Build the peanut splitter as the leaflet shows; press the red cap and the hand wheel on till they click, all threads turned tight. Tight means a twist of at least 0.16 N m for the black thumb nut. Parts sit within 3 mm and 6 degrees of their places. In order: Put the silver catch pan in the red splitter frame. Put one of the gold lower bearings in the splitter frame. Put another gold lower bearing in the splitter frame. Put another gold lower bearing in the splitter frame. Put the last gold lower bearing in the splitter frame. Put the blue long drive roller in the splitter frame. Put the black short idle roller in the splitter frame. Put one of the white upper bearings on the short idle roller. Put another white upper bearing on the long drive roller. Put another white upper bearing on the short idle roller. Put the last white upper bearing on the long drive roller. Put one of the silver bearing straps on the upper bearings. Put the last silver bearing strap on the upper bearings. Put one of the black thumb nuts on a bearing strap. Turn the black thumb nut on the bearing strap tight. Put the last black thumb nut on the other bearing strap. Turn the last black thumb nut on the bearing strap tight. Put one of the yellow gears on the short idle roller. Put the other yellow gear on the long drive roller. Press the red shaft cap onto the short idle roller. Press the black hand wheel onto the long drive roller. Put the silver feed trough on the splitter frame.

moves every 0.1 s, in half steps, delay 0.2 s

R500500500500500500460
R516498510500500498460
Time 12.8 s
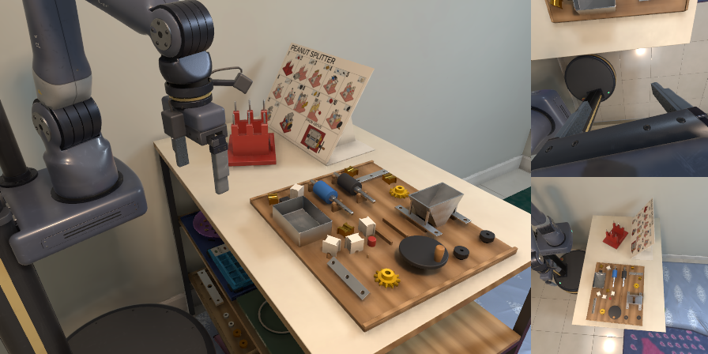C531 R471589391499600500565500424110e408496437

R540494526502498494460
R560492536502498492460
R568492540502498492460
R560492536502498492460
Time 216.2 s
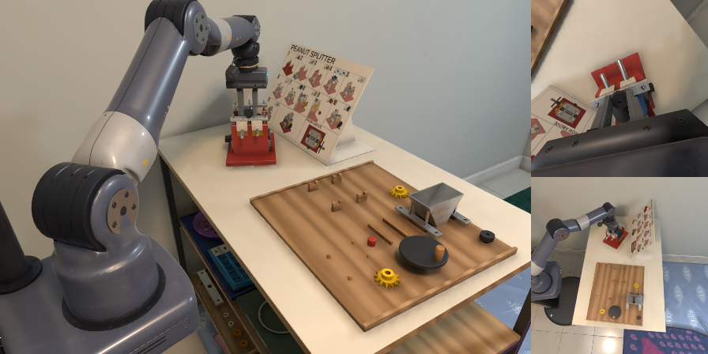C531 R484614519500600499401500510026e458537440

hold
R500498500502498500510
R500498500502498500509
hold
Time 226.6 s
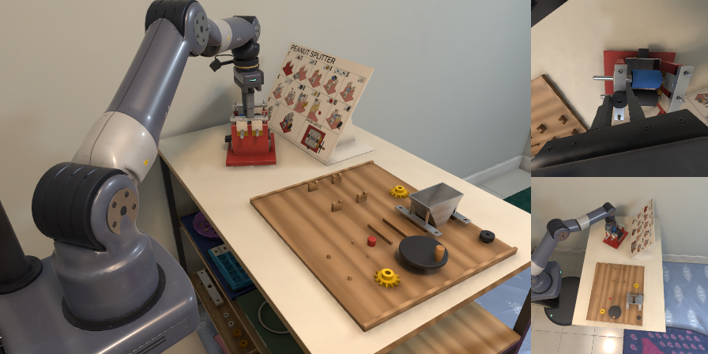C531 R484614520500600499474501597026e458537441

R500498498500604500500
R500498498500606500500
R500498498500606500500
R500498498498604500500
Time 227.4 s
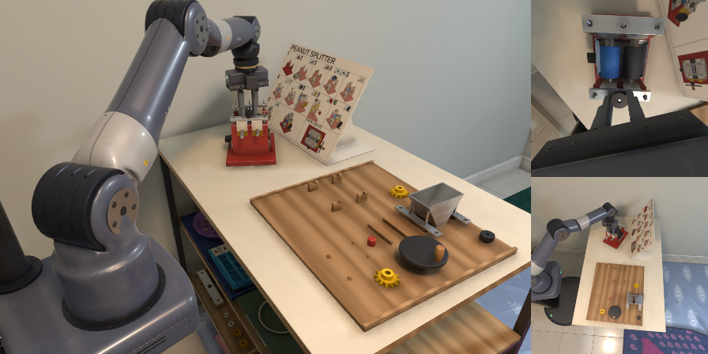C531 R484614520500600499597500525026e458537441

R498498498500604500500
R498498498500604500500
R498498498498604500500
R498498498498604500500
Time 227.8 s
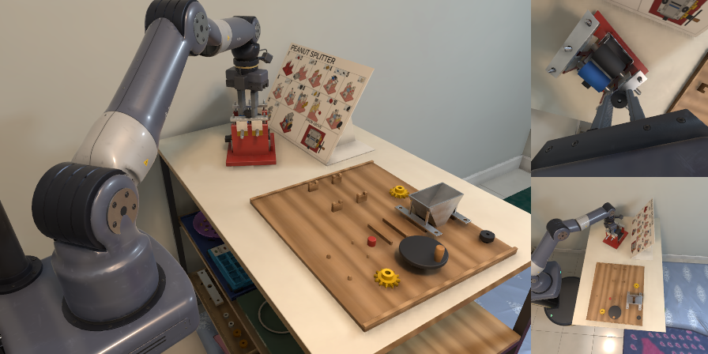C531 R484614520500600500585500447026e458537441

R498498498500604500500
R498498498500604500500
R498498498500606500500
R498498498500606500500
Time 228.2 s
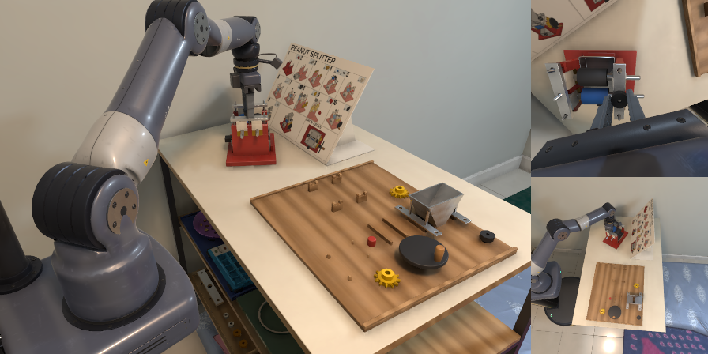C531 R484614520500600500522500402026e458537441

R498498498498596500500
R498498498498578502500
R498498498500566502500
R498498498500564500500
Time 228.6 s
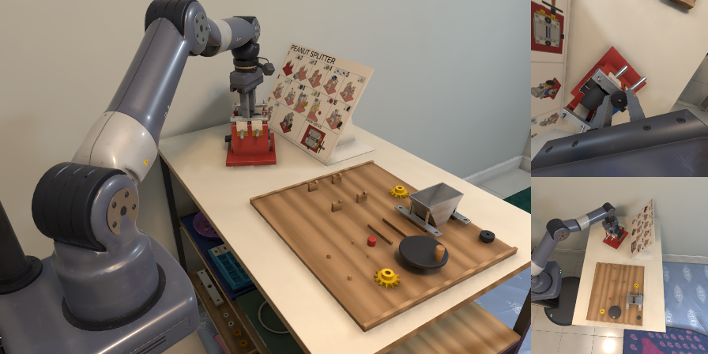C531 R484614520500600499449500414026e458537441

R498498498500566500500
R498498498500566502500
R500498498500566502500
R500498496500566500500
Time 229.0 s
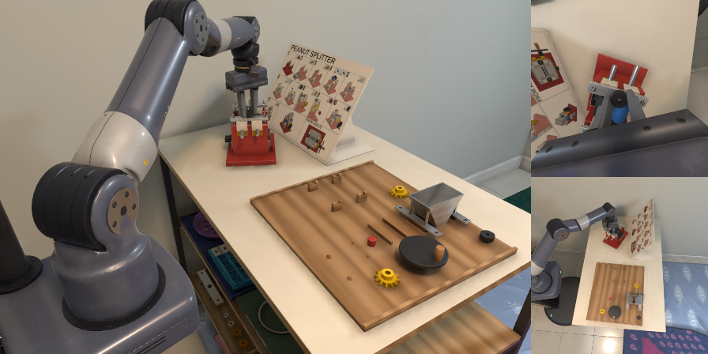C531 R484614520500600500415500447028e458537441

R500498496498566500500
R498498496498564500500
R498498496500552500500
R498498496500526500500
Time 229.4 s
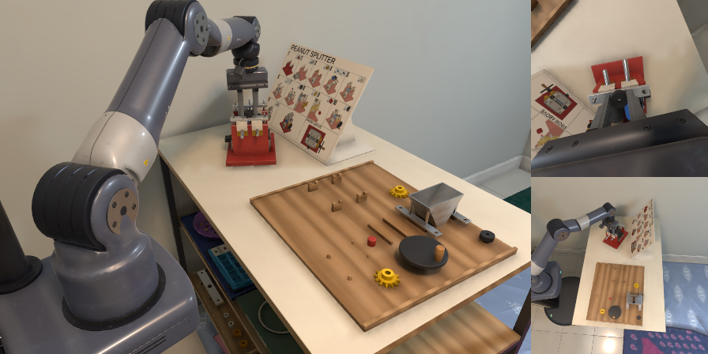C531 R484614520500600499400499493028e458537441

R498498498500508500500
hold
hold
R500498498500500500513
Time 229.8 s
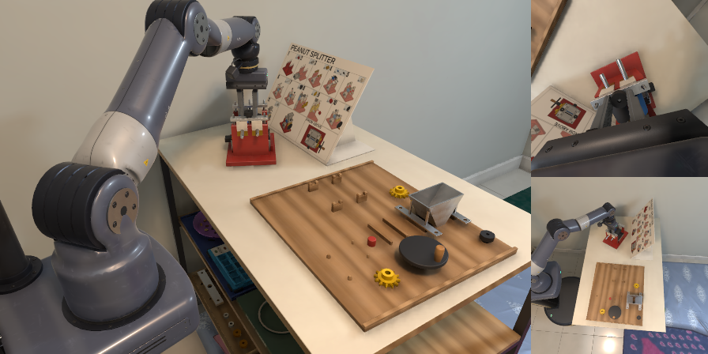C531 R484614520500600499401500510027e458537441

hold
hold
hold
R500488496
R500474496
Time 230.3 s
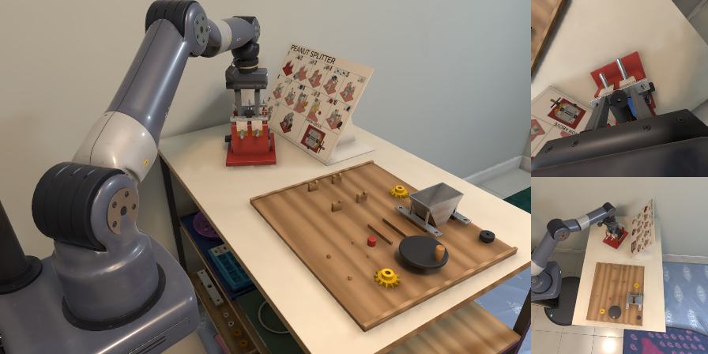C531 R484614520500600499401500510040e458537441

R498464496
R498466496
R500474498
R500486498
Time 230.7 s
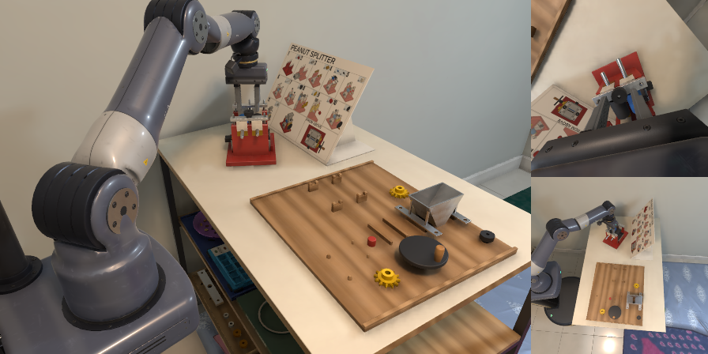C531 R484609520500600499401500510040e458536440

hold
hold
hold
R500508498502460500497
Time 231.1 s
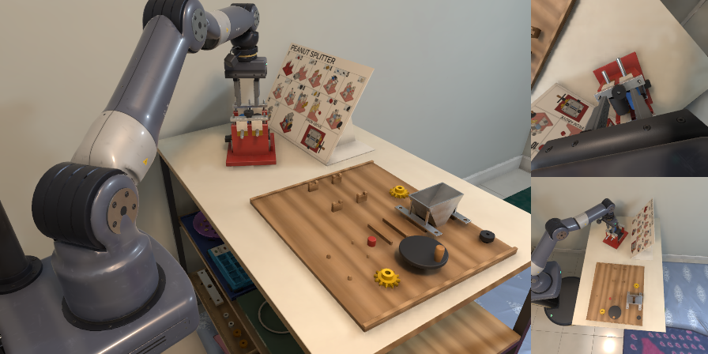C531 R484607520500600499401500510040e458535440

R500520498502420500500
R500522496500406500500
R500522498500404500500
R500520498500410500500
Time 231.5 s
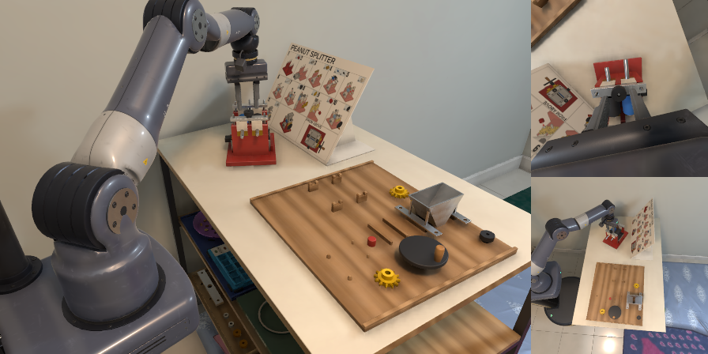C531 R484610520500600500404500472037e458536440

R500516498502420502500
R500508496502452502500
R500504496500484500463
hold
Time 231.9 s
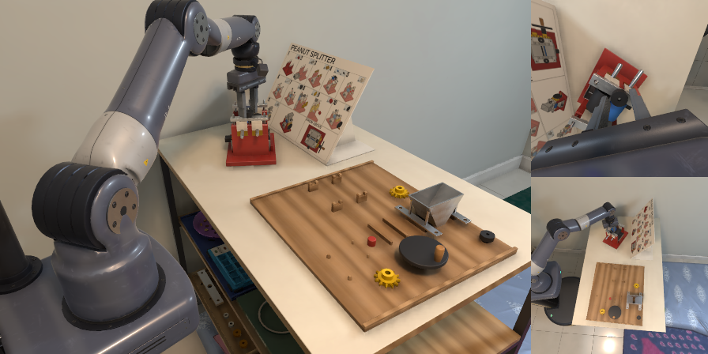C531 R484614520499600500439499421037e458537441

hold
hold
hold
hold
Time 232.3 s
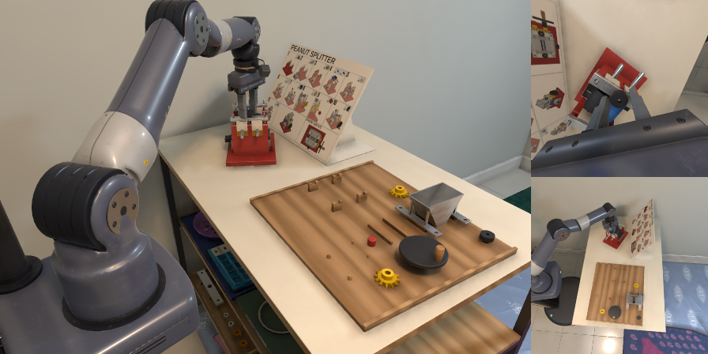C531 R484615520499600499441499419037e458537441

hold
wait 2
R500498498500502500500
R500498498500508500500
R500498498500526500500
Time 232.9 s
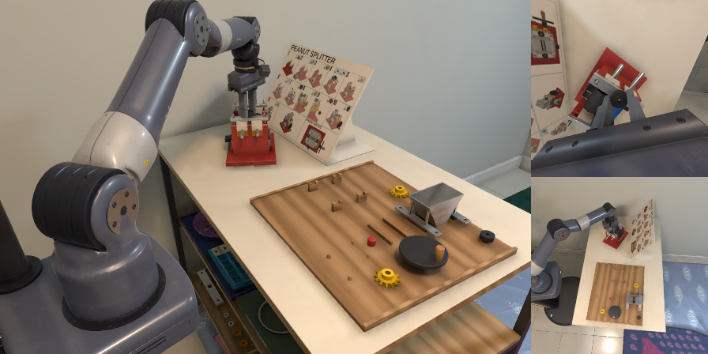C531 R484615520499600499441499419027e458537441

R500498498500546500500
R500498496500554500500
R500498496500556500500
R500498496500558500500
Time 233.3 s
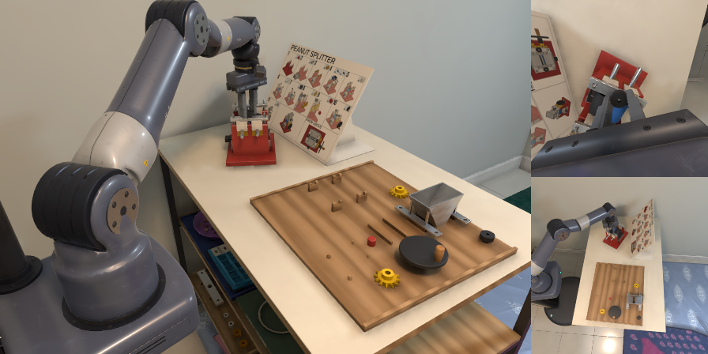C531 R483615520499600499424499435027e458537441

R500498496500556500500
R500498496500556500500
R500498496498556500500
R498498498498554500500
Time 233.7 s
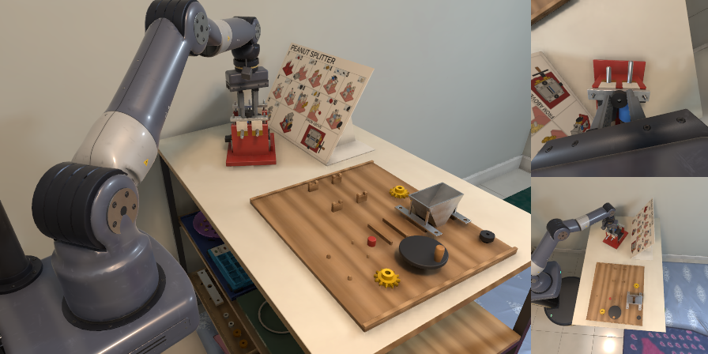C531 R484615520500600500404499471027e458537441

R498498498500552500500
R500498496500534500500
hold
hold
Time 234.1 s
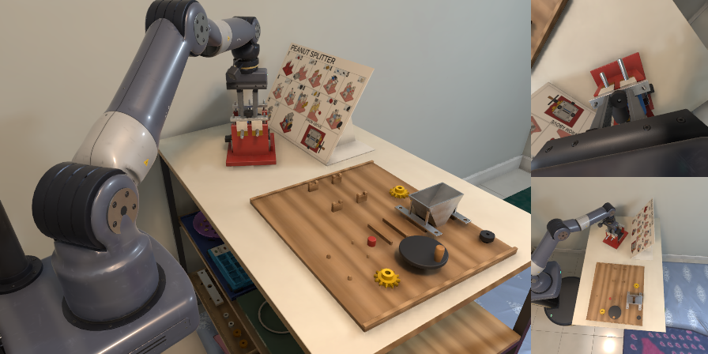C531 R484615520500600499400500508027e458537441

R498498498500502500511
hold
hold
hold
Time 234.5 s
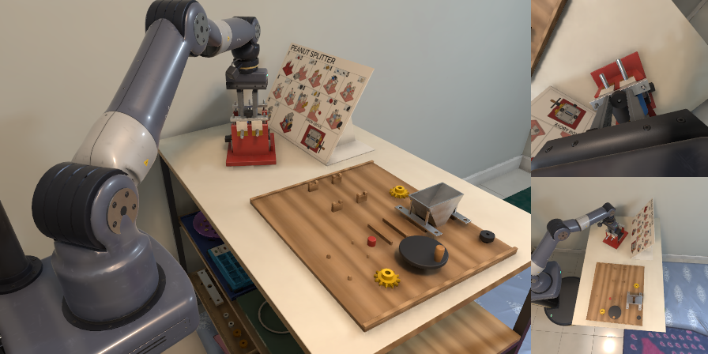C531 R484615520500600499401500511031e458537441

hold
hold
R500482496
R500466496
R500460496502500500503
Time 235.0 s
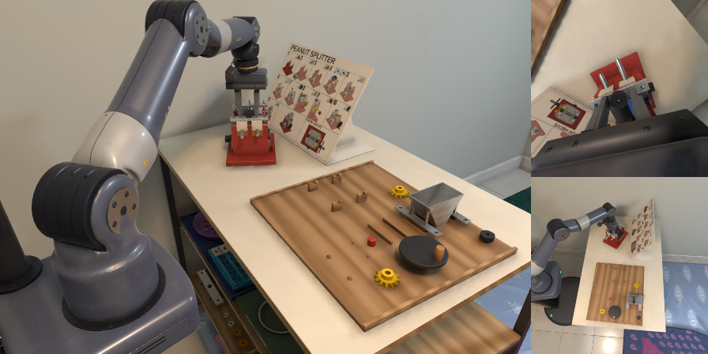C531 R484614520500600499401500511038e458537441

R500468496
R500478498
hold
hold
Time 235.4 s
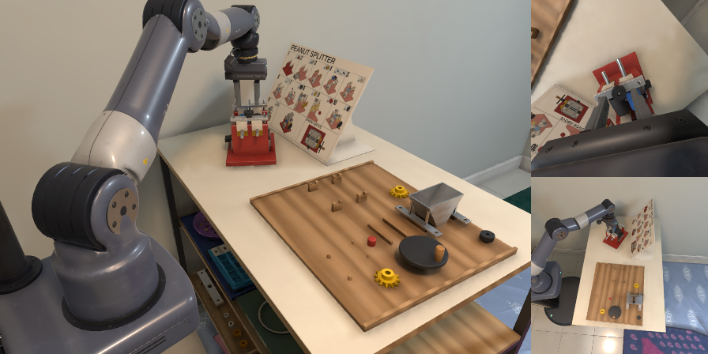C531 R484607520500600500401500511041e458535440

hold
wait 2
R526496476502486500500
R554492452504474498500
R574488436506464496500
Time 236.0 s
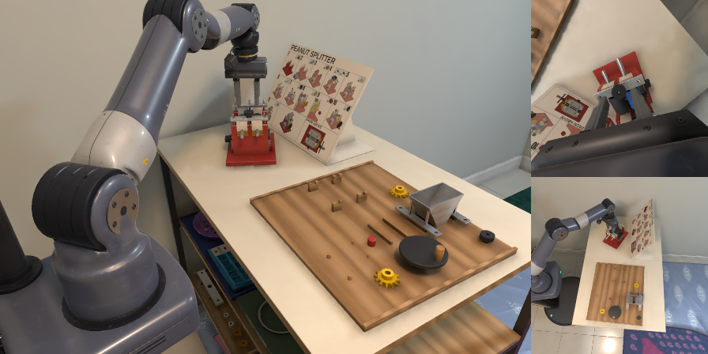C531 R484607519500600500400500509041e458535440

R586486427508458496500
R594486421508454496500
R594488419506454494500
R594488421506454490500
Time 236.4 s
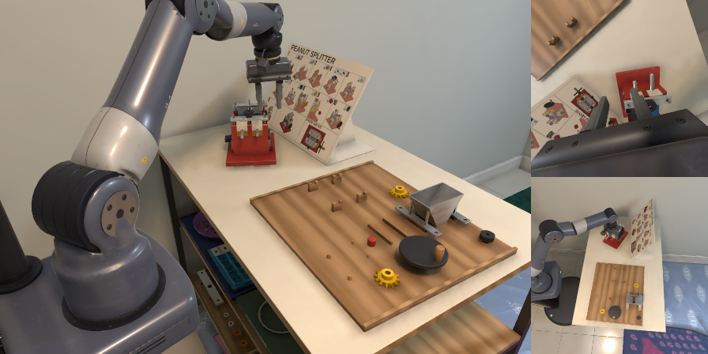C531 R502604505501600505402502481041e464526430

R594488421506454490500
R597490419504454490500
R597492419502454488500
R595492419502454486500
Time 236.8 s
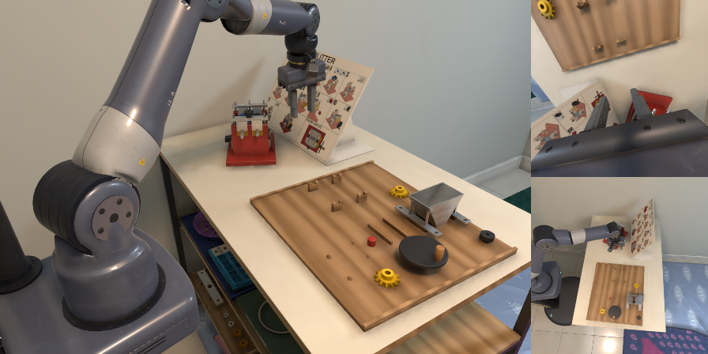C531 R523602488505599510415509448041e471518418

R594494421502454486500
R596498421500454486500
R597502419500454486500
R594508421498456484500
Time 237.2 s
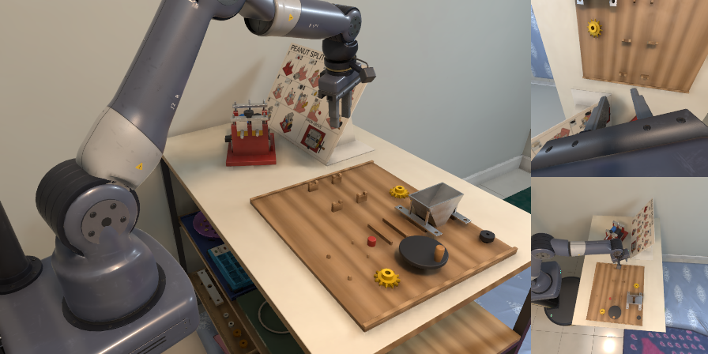C531 R545601471510598515440517422041e478516408

R597512419496456482500
R594514421494456482500
R596516421494458480500
R594524423494458480500
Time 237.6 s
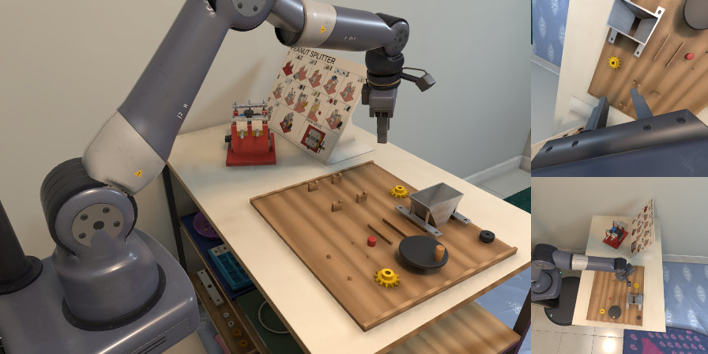C531 R566604453515597517472521406041e487519401

R592532423492458482500
R588544425492460482500
R584554429490462482500
R580566432488466482500
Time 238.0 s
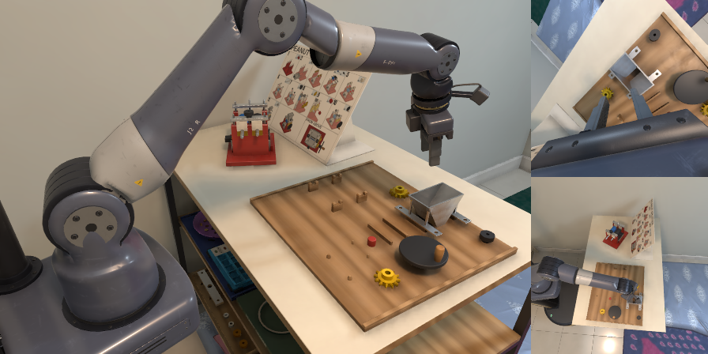C531 R587610436523596518506518402041e498526394

R576572436488468482500
R572574438488468484500
R566572442490472486500
R546566460492480490500
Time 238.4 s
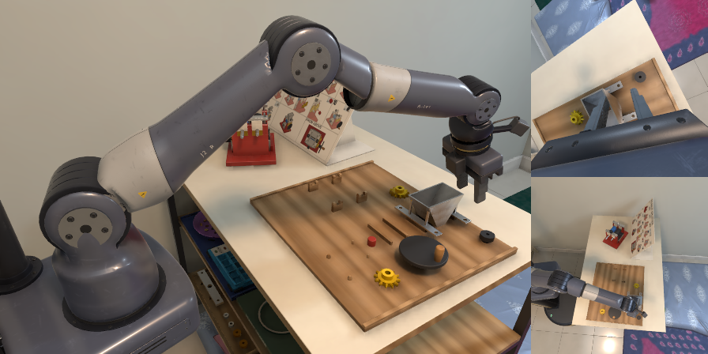C531 R605625422530594518533507406041e510539389

R524554480496490492500
R508530494498496496500
hold
R498498500
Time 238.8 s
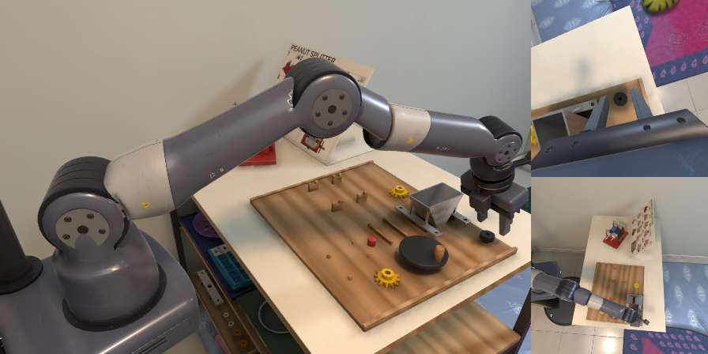C531 R614639414533593517545500411041e517553385

R498498500
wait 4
R496498502
hold
hold
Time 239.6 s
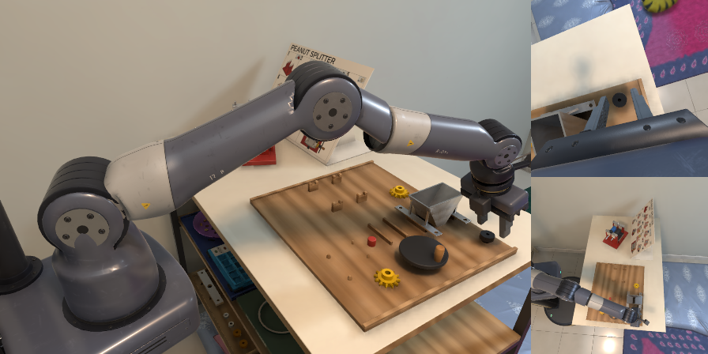C531 R614640414533593517546500411041e517554385

R498498500
hold
R498500500
R498512502
R496524502
R496528502
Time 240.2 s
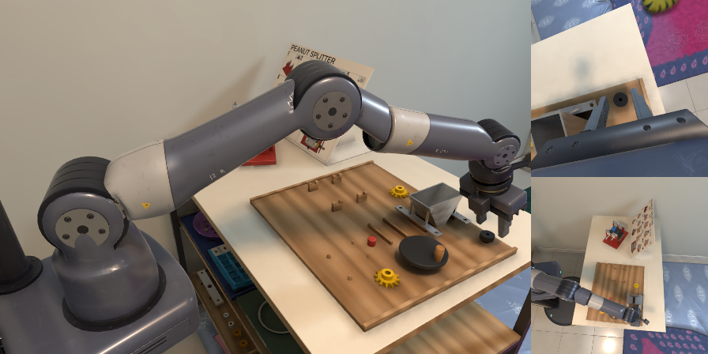C531 R614640415533593517546500411041e517554386

R498522500
R498512500
hold
hold
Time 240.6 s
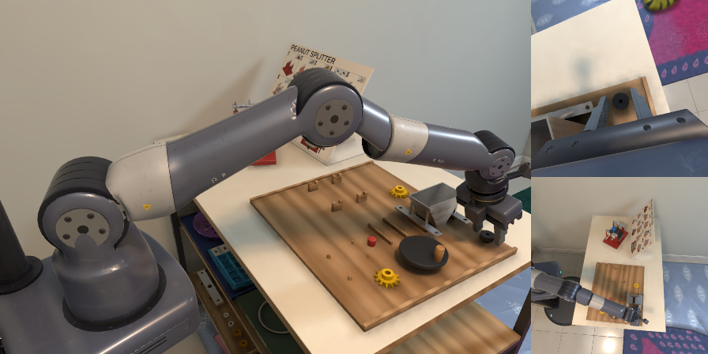C531 R614646415533593517546500411041e518557386

R500498498500500498460
hold
hold
R498498500
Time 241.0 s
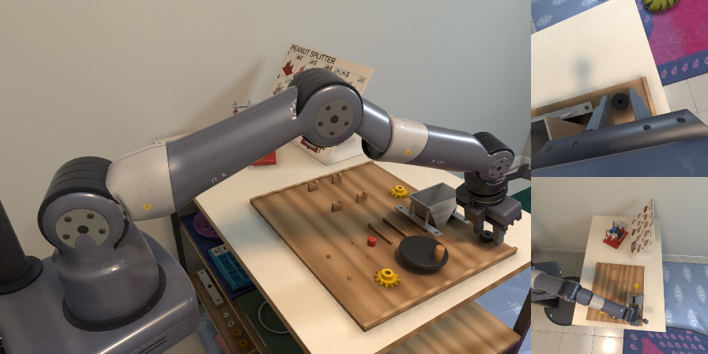C531 R614646415534593517546500411032e518557386

hold
hold
R496468502
R490438506500496500500
R472416522500486502500
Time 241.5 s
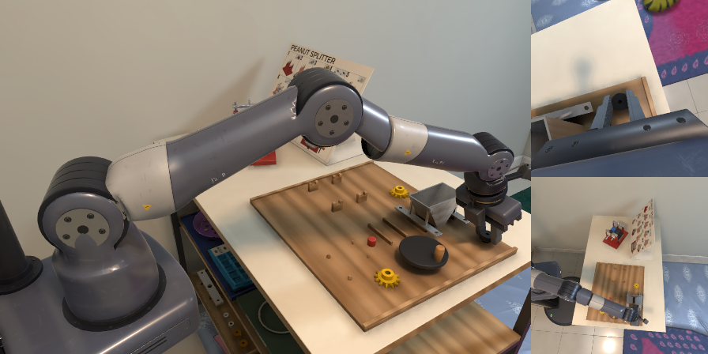C531 R614646415534593517546500411026e518557386

R454414538498478504500
R444410548496472502500
R438414550496468502500
R438416550496468504500
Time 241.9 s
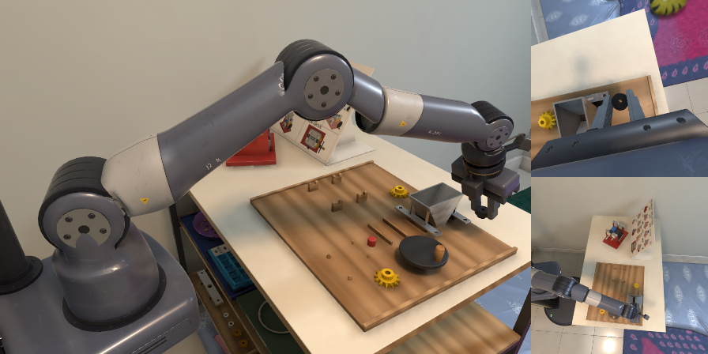C531 R609630420531593520554500416026e513545387

R442422548496472504500
R452434540498476502500
R464450528498482502500
R482474512500490502500
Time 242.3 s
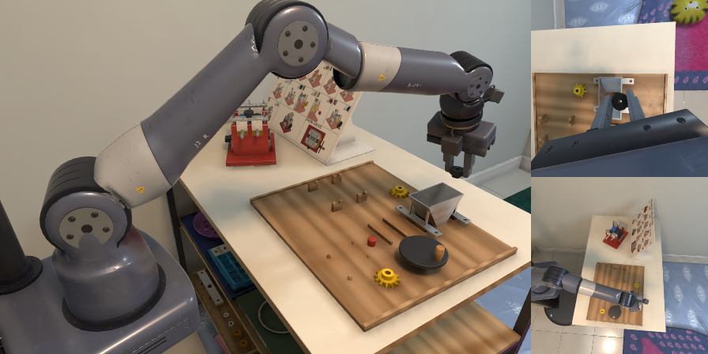C531 R596612431525594523572498430026e504531390

R494490504
hold
hold
B501504500
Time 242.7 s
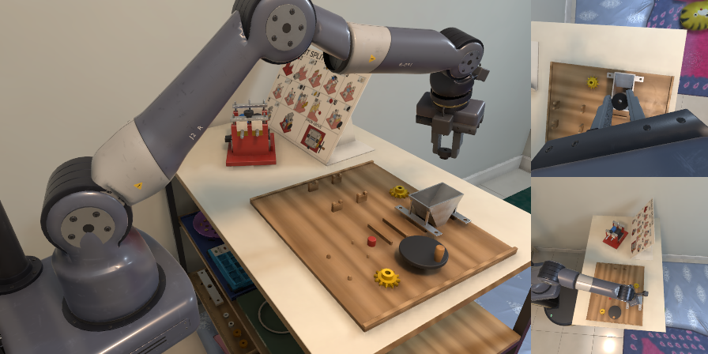C531 R591605435522594525577499437026e501528391

B503515500
B506530500
B508543500
B510551500
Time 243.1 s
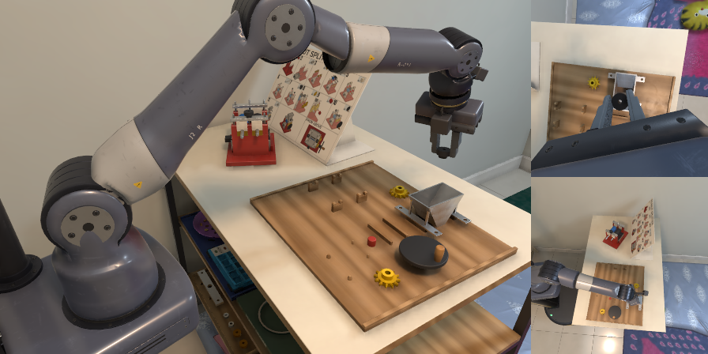C531 R590605437522594525577499437026e500528393

B510554500
B510551500
B509544500
B507533500
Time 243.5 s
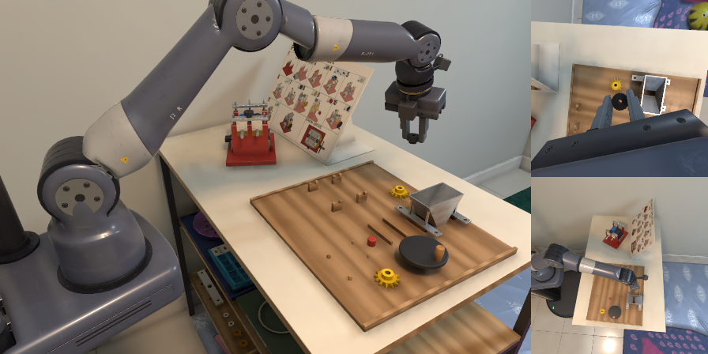C531 R579605457522594525577499437026e489528412

B503518500
hold
hold
hold
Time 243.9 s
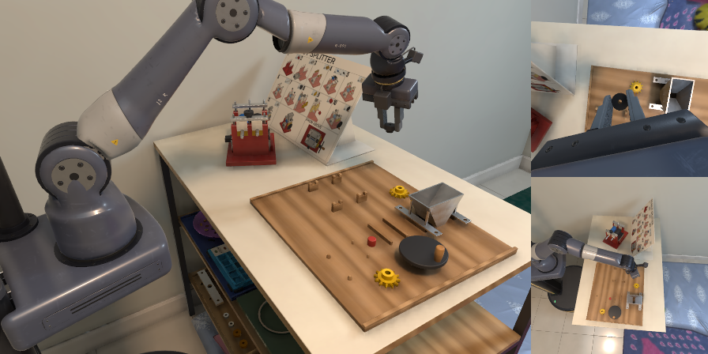C531 R572605470522594524577498437026e482528425

hold
hold
hold
hold
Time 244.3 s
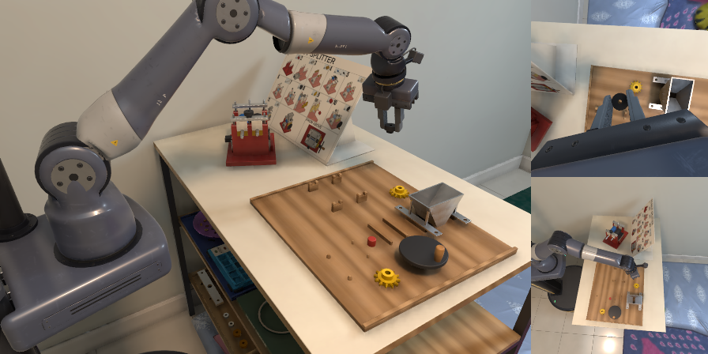C531 R572605469522594525577499437026e482528425

R474492520500488500500
R448486544498472502500
R428480564498462502500
R418478573498454502500
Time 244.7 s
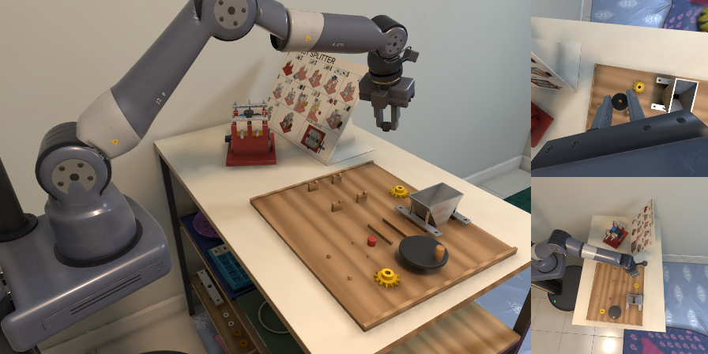C531 R568604472520595526582499442026e481527426

R410478579498450502500
R408480579498450502500
R408482579498450502500
R408486577500450504500
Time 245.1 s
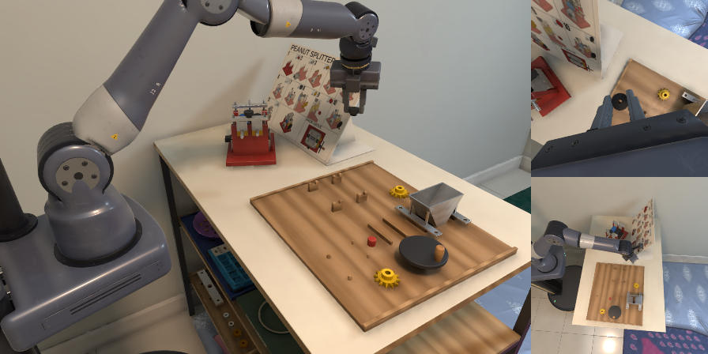C531 R550600489509595529596499474026e474522431

R408494577500450504500
R406500579502448502500
R406504579502448502500
R406506577502448502500
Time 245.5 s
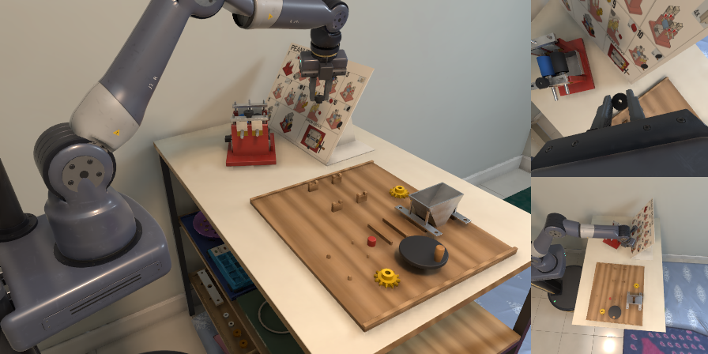C531 R530598507496596529599501512026e467520439

R410506575504448502500
R408508575504448504500
R408508575506448504500
R410508575506448504500
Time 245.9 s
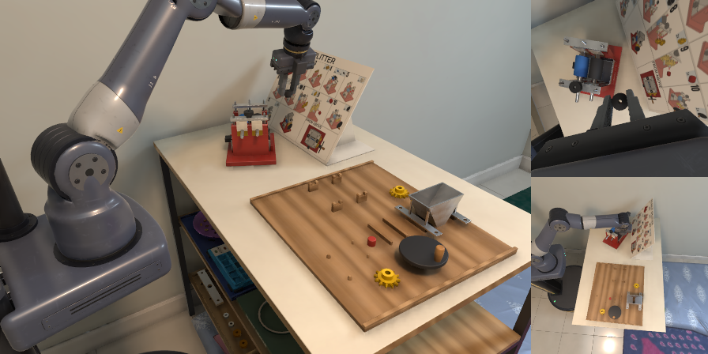C531 R509600524483595526586502551026e462522448

R412508571506450504500
R418512565506454502500
R440522548506466502500
R466532526504480502500
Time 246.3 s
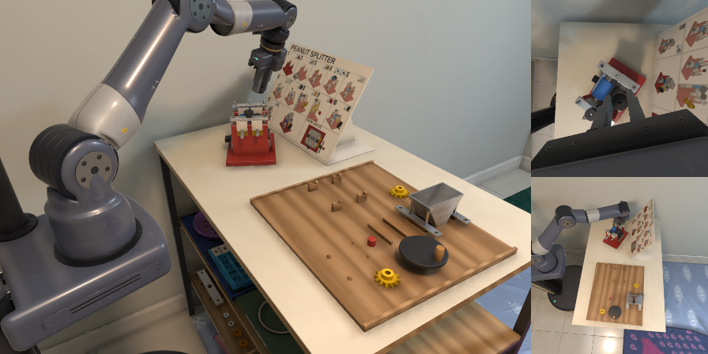C531 R487603543470593520557501582026e457532462

R486522510
hold
R500496496500500500500
hold
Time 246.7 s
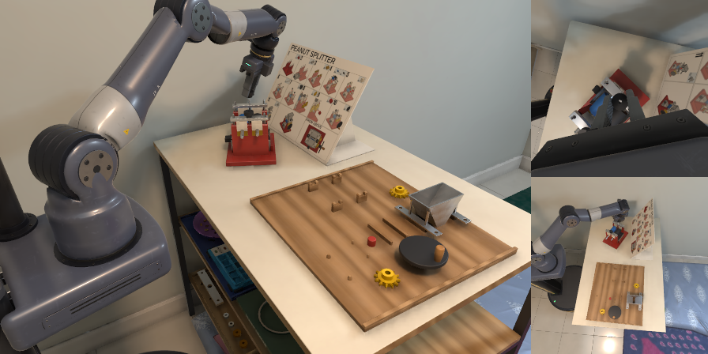C531 R482608547467593518549500587026e457536466

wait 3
R502498496
R502498494
hold
hold
